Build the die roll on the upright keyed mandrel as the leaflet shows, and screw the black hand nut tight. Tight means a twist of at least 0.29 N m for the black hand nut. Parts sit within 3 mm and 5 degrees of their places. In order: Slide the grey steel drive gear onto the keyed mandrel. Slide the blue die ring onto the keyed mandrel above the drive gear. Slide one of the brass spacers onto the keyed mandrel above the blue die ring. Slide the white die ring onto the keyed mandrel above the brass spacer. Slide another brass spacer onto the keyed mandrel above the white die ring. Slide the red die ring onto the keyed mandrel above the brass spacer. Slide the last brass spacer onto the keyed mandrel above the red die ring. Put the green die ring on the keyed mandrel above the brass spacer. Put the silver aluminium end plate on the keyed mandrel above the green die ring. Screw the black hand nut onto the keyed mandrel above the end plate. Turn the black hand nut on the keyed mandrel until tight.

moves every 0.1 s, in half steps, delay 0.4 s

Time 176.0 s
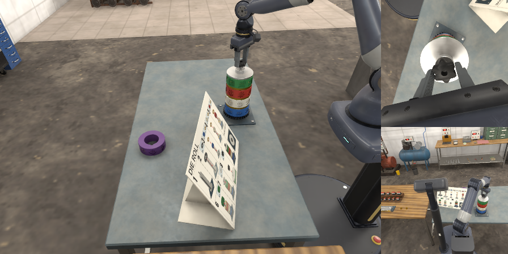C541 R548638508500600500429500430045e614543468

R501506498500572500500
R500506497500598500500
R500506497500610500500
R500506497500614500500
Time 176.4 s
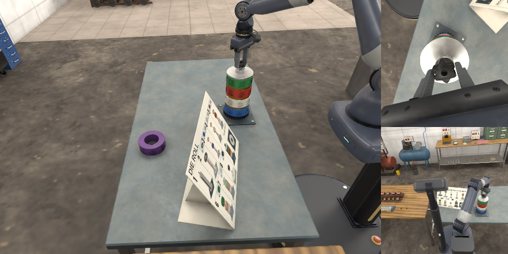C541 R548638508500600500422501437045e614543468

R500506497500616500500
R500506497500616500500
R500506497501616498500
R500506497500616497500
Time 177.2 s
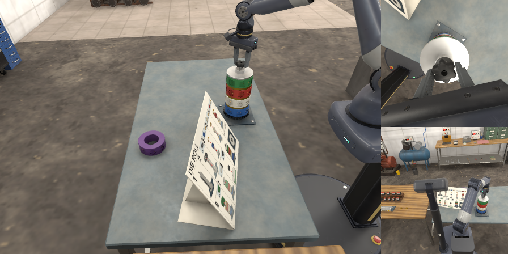C541 R548638508500600501442500582045e614543468

R498506499500618500500
R498506499500616500500
R498506499500616500500
R498506499500616500500
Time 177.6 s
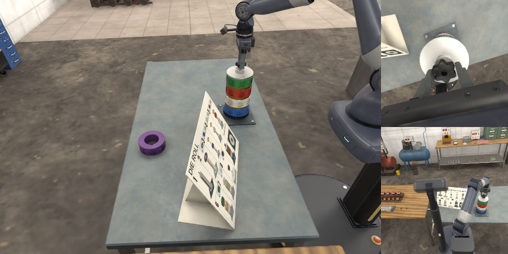C541 R548638508500600501513499599045e614543468

R498506499500616500500
R498506499500616500500
R498506499501616498500
R500506500501616498500
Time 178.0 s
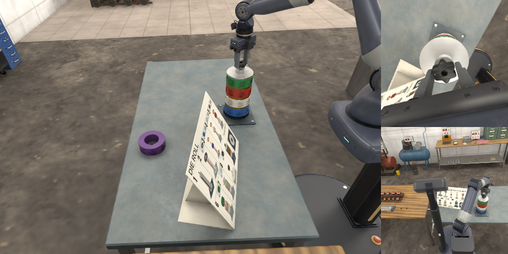C541 R548638507500600500584500555045e614543468

R500506500498616499500
R500506500498616499500
R500506500500616497500
R500506500500618497500
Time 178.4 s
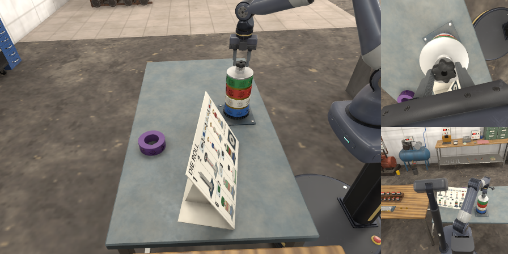C541 R548638507500600501596500473045e614543468

R501506498498614499500
R501506498500604500500
R501506498500586500500
R501506498498552499500
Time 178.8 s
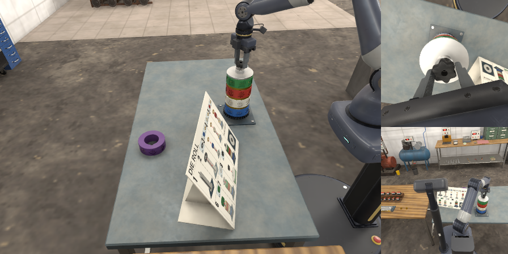C541 R548639507500600500542500409045e614543468

R501506498498520499500
hold
R501506498500502500500
hold
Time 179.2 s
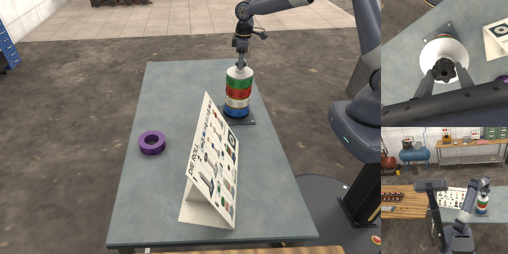C541 R548639508500600500474500403045e614543468

hold
R501506498500500500511
hold
hold
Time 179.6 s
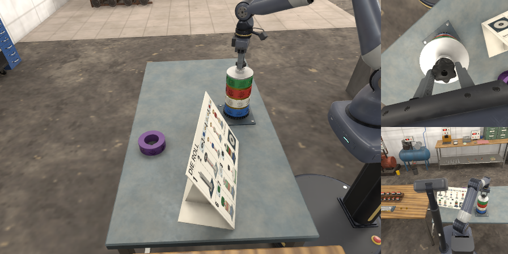C541 R548639508500600500470500404045e614543468

hold
R501496498500494500500
R501496498500464500500
R503494500500430500500
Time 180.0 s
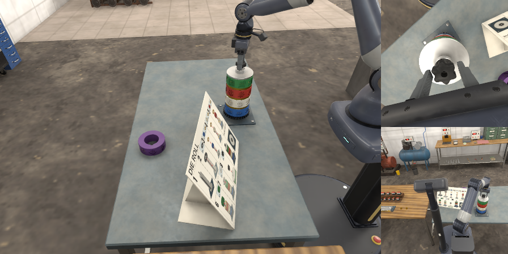C541 R548640507500600500470500404056e614544468

R502496501499406502500
R502498501499392502500
R501500498500386500500
R501498498500384500500
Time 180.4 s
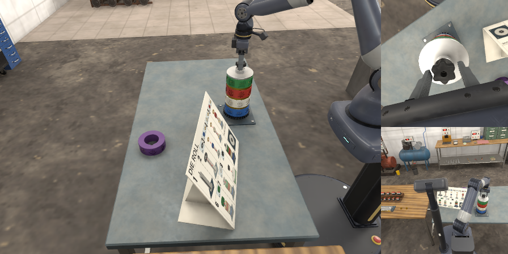C541 R548639507500600500488500401056e614543468

R501498498499384502500
R503500500499386502500
R503500500500386500500
R502498501500386500500
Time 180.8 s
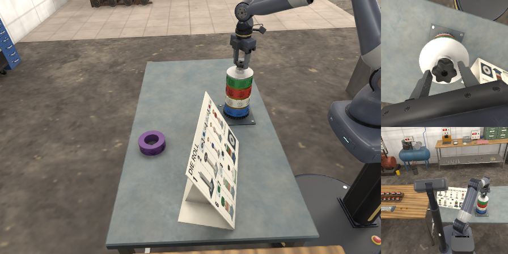C541 R548639507500600500564500423056e614543468

R500498500499386502500
R501500498499386502500
R503500500500384500500
R503498500500386500500
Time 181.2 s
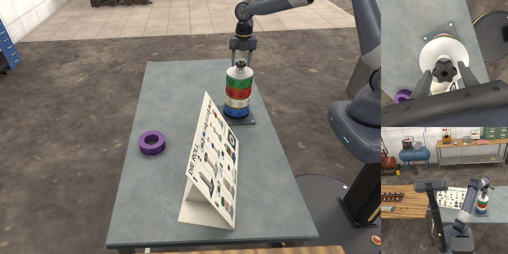C541 R548639507500600500600500508056e614543468

R501498498499384502500
R501498498499384502500
R502500501500386500500
R502500501502384501500
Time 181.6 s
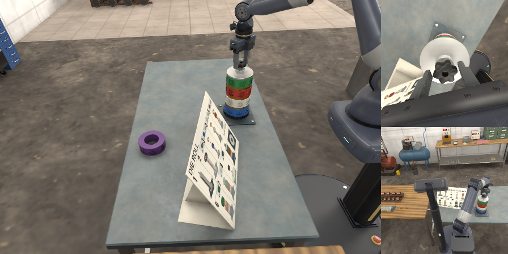C541 R548639507500600500559500581056e614543468

R501500498499384502500
R501498498499386502500
R502498501500386500500
R503498500502384501500
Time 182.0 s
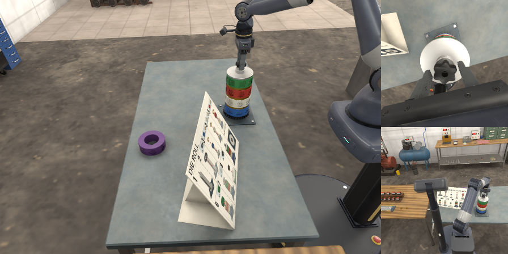C541 R548639508500600500477500597056e614543468

R501498498499386502500
R501498498499386502500
R502500501500386500500
R503500500502388501500
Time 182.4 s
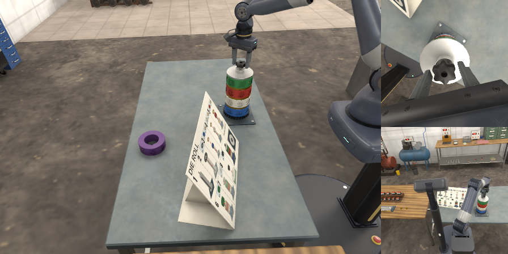C541 R548639508500600500417500555056e614543468

R501500498499398502500
R503498500499414502460
R502498501500448500460
R502498501500482500460
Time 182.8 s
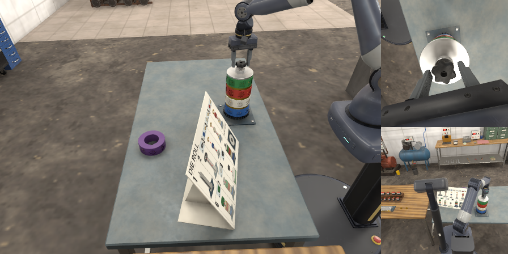C541 R548639507500600500407500463056e614543468

R498498499500498500460
R498498499502508501490
R498498499502538501490
R498498499500570500490
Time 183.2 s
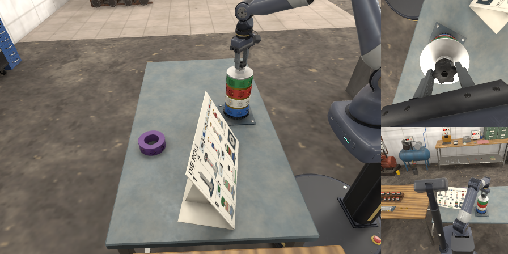C541 R548639508501600500430500429045e614543468

R498498499500596500500
R500498500500610500500
R500498500500618500500
R500498500501616498500
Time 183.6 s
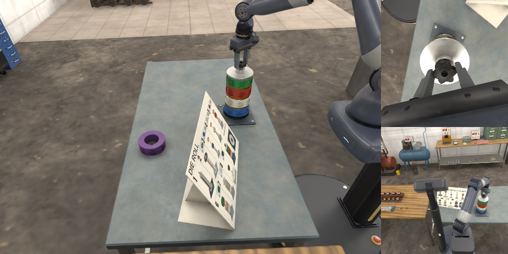C541 R548639508500600500418500443045e614543468

R500498500501616498500
R498498499501616498500
R500498497500616497500
R500498497498616499500
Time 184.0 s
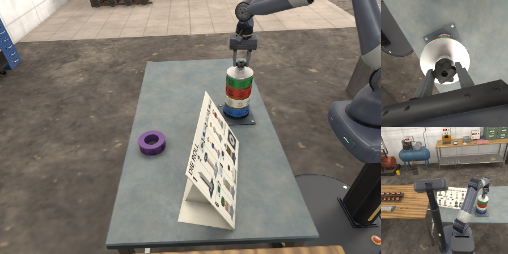C541 R548639508500600500402500520045e614543468

R501498498500616500500
R501498498500614500500
R501498498498614499500
R501498498500614500500
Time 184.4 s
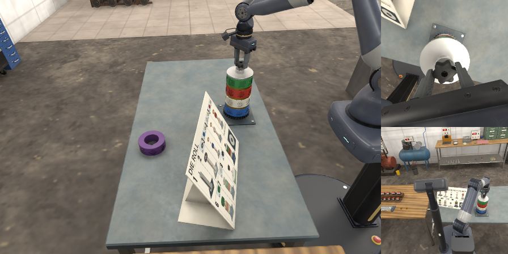C541 R548639508500600501451500587045e614543468

R500498497500614500500
R500498497500616500500
R500498497500614500500
R500498497500614500500
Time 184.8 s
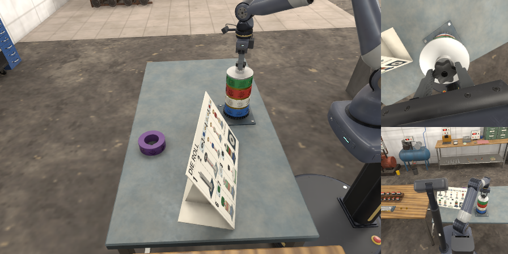C541 R548639508500600501544500590045e614543468

R500498497500614500500
R500498497498616499500
R500498497498616499500
R500498497500614497500
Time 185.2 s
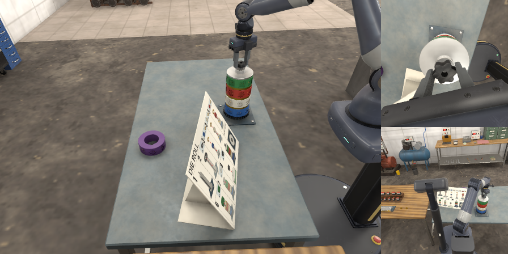C541 R548639508500600500593500536045e614543468

R500498497500614497500
R500498497498616499500
R500498497500616500500
R500498497498612499500
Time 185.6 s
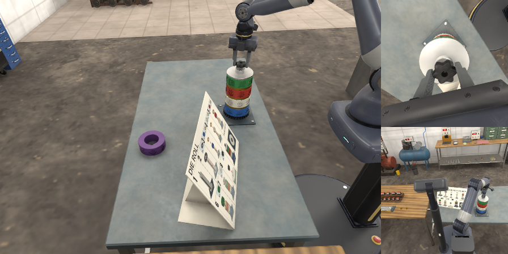C541 R548639508500600500582500443045e614543468

R498498499498602499500
R498498499500586500500
R498498499500550500500
R498498499500518500500
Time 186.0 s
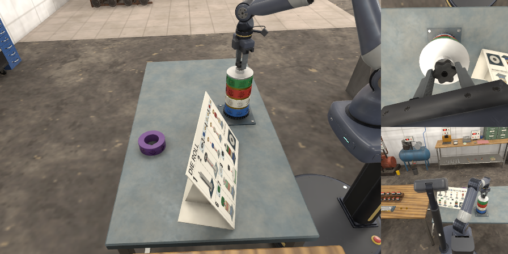C541 R548639508500600501521501402045e614543468

hold
hold
R498498499500500500511
hold
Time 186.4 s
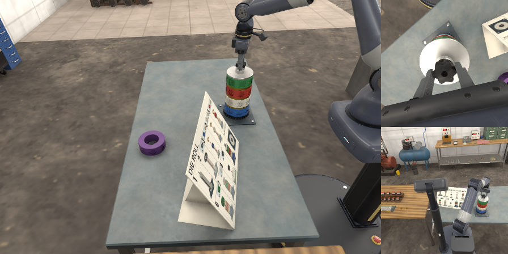C541 R548639508500600500471500404045e614543468

hold
hold
R503500500500494500500
R503500500500464500500
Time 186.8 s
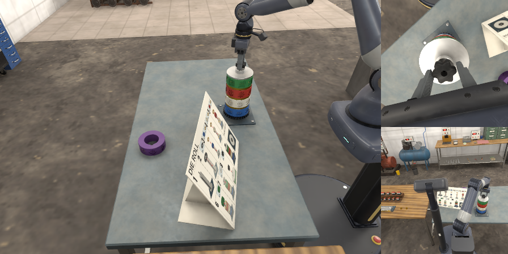C541 R548639507500600500470500405056e614544468

R503498500499430502500
R503498500499404502500
R503498500500392500500
R501500498500386500500
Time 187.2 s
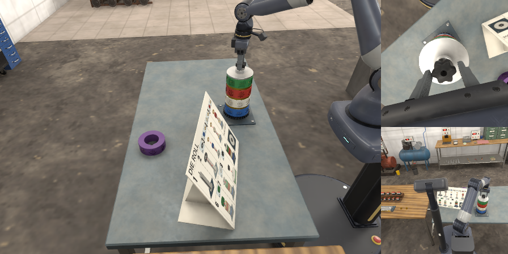C541 R548639507500600500481500402056e614544468

R500498500499386502500
R500498500499386502500
R503498500499386502500
R503500500500384500500
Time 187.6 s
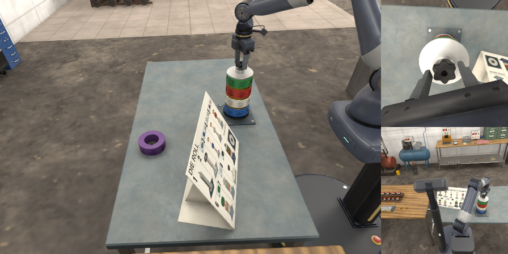C541 R548639507501600500555500416056e614544468

R503500500500384500500
R501498498499384502500
R501498498499386502500
R502498501500386500500
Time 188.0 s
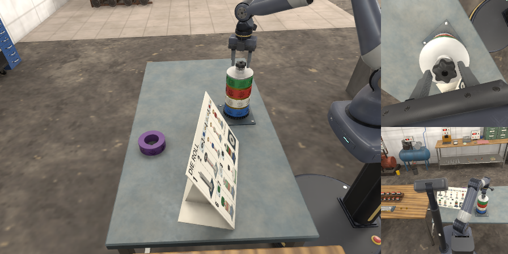C541 R548639507500600500599500487056e614544468

R502500501500386500500
R501500498499386502500
R501498498499386502500
R503498500500384500500
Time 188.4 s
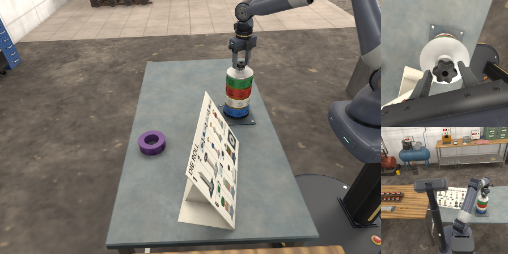C541 R548639507500600500574500567056e614544468

R502498501500384500500
R501500498499386502500
R501498498499386502500
R503498500502384501500
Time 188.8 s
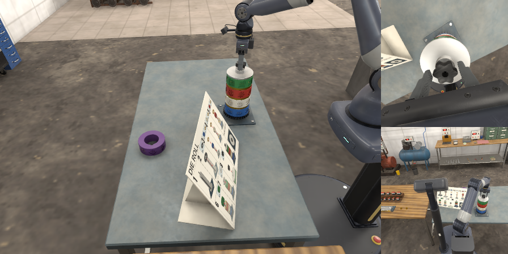C541 R548639507500600500498500600056e614544468

R502498501502384501500
R501500498499384502500
R501500498499386502500
R502498501500388500500
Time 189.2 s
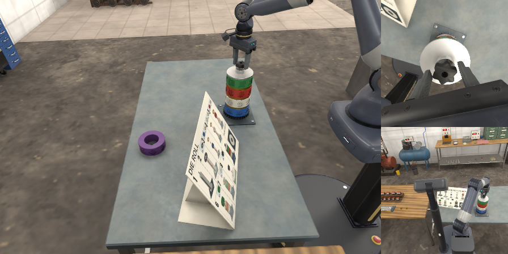C541 R548639507500600500423500564056e614543468

R502498501500388500500
R501498498500398500500
R501498498499414502460
R503498500499448502460
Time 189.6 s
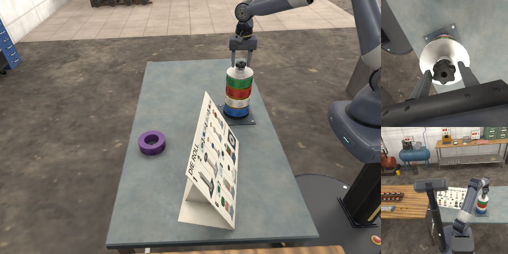C541 R548639507500600500400500494056e614543468

R503500500500482500460
R498500499502498501460
R498500499500506500490
R498500499500536500490
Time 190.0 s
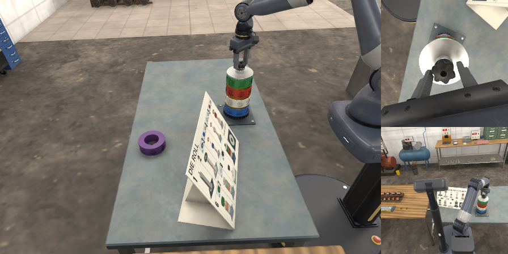C541 R548639507500600500427500432048e614544468

R498500499502572501490
R500500500502598501500
R500500500500610500500
R500500500501616498500
